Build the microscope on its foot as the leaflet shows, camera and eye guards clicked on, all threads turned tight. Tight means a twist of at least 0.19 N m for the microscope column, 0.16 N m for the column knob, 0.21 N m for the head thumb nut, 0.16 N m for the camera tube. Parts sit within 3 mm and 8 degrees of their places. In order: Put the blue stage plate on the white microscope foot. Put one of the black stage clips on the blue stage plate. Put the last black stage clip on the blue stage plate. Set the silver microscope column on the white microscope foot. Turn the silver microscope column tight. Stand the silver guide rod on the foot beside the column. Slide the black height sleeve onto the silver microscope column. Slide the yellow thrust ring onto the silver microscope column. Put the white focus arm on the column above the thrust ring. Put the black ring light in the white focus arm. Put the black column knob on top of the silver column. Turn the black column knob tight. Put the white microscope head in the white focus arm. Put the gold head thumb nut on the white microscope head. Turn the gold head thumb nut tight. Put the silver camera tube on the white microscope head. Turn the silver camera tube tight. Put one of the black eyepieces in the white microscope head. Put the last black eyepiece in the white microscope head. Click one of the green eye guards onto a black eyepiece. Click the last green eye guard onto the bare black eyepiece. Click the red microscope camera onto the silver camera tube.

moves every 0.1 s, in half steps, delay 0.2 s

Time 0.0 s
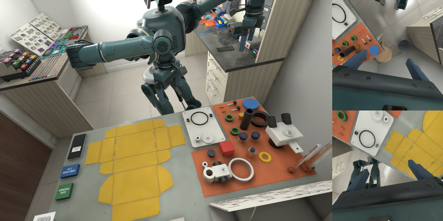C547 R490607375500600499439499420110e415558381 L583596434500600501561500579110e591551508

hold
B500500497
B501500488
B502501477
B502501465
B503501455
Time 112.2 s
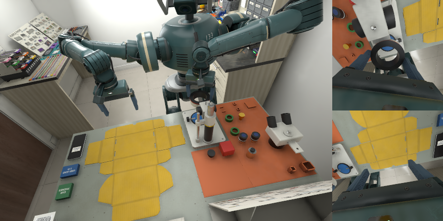C547 R440607355499600500401499486110e391558412 L522625383500600499407500537099e594548377

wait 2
L497474495
L492444488503500500500
L477420471506498499500
L465410454510496498500
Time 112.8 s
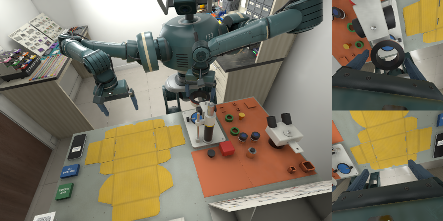C547 R440607355499600500401499486110e391558412 L521619381500600500407500537099e594547378

L461410440511496496500
L465420431511496496484
L478442418510496498500
L491466406510496498470
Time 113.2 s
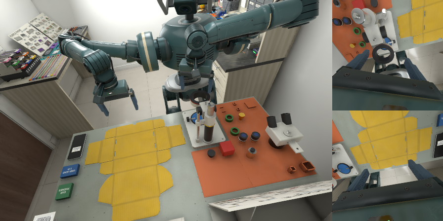C547 R440607355499600500401499486110e391558412 L514602371502600507406500535099e586544378

L504494398511496496500
L512522402511498496472
L520556421508498496500
L523582442508496496500
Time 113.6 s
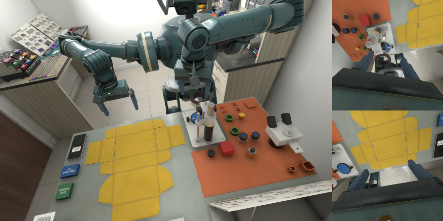C547 R440607355499600500401499486110e391558412 L513596350504599515405499532066e577549374

L527604460508496496500
L527616473508496496500
L529622477508496496500e502558481
L529620477510496498500
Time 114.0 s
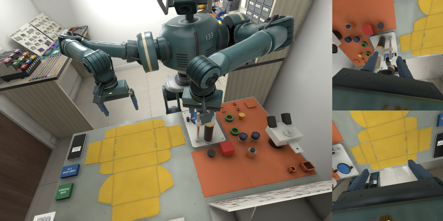C547 R440607355499600500401499486110e391558412 L518615339506597522404499530052e577562369

L527618478510496498500
L526614480508496496500
L521594483507498495500
L516570487505498497500
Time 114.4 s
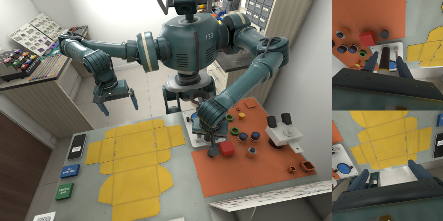C547 R440607355499600500401499486110e391558412 L525644334508595531404499526052e575577366

L508546493
L504528498
L500514500
hold
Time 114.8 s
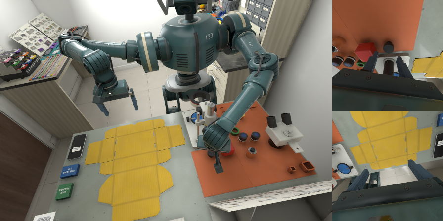C547 R440607355499600500401499486110e391558412 L527655332509594534403500525052e573584366

hold
hold
L500512500
L500524500
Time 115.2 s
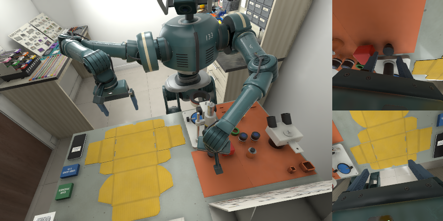C547 R440607355499600500401499486110e391558412 L527656332509594533403500525052e572585366

L500530500
L500530500
L500524500
L500516500
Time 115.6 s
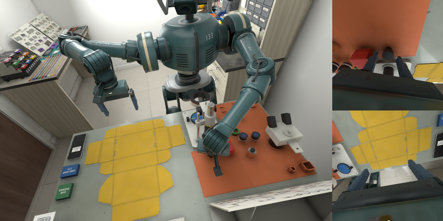C547 R440607355499600500401499486110e391558412 L527662332509594533403500525052e571588366

L500508500
hold
hold
L501500498500500500460
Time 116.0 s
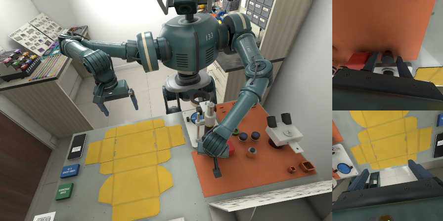C547 R440607355499600500401499486110e391558412 L527664332509594533403500526052e571590366

L501500498502500501460
L500500500502500501460
L499500502500500500460
L499500502500500500466
hold
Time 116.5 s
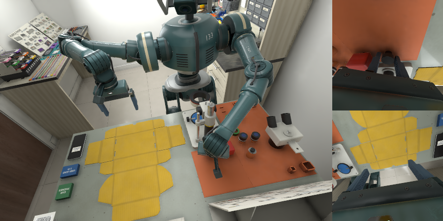C547 R440607355499600500401499486110e391558412 L527664332508594534403500526032e571590366

hold
hold
L500478500
L500450500500494500500
L499424502498472499500
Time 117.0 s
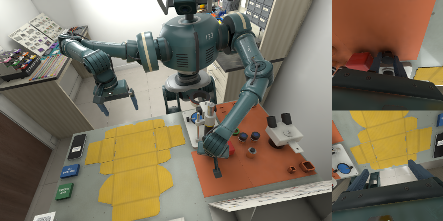C547 R440607355499600500401499486110e391558412 L527663332508594534403499525032e571589366

L496406505497450500500
L495392506497436500500
L495386509497430500500
L495384509498428499500
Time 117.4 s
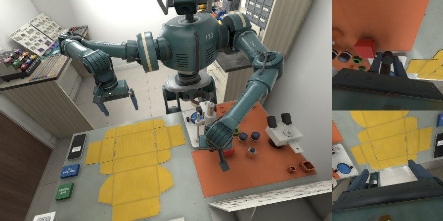C547 R440607355499600500401499486110e391558412 L526643333497595532400500493032e581577367

L495384506498426499500e544426522
L496384505497426500500e539420528
L498384506497428500500
L498386509497428500500
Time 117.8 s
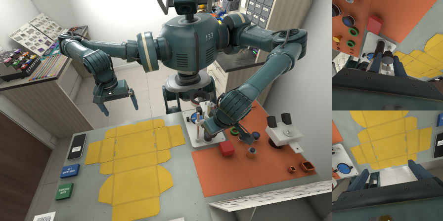C547 R440607355500600500401499486110e391558412 L525621334484595526415500447032e591560372

L499396514500428500500
L502428540503432503500
L503466567505438507500
L503490567507450508500
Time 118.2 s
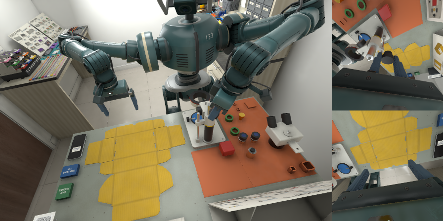C547 R440607355500600500401499486110e391558412 L525596339472595510461499408032e599545381

L504500549505466507500
L503510525503482503500
L501516508
L500512500
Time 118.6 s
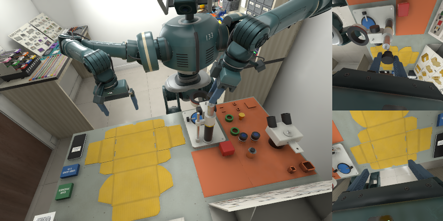C547 R440607355500600500401499486110e391558412 L526595350466594504487500401032e608541388

hold
hold
hold
L500506500
